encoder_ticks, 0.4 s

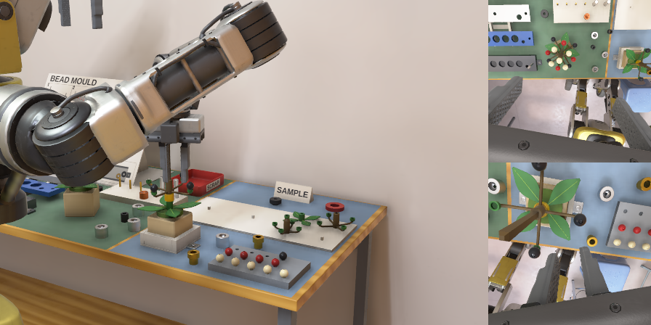R joints 119 20 -113 108 -67 71 42, 380 -41 160, 1 0 -100, 58 -81 0, 26. L joints 153 40 -124 76 132 -112 31, 400 280 442, 0 0 -100, 0 -100 0, 110. Torso joints 351. Base. Camera -400 -930 527, 71 65 -28, 67 -74 0
3405,2277,762,3272,1291,2861,2530,26,3793,2500,640,2916,3546,769,2396,110,351,0,0,2048

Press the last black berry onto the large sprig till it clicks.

3376,2405,678,3252,1237,2843,2564,26,3793,2500,640,2917,3546,769,2396,110,351,0,0,2048
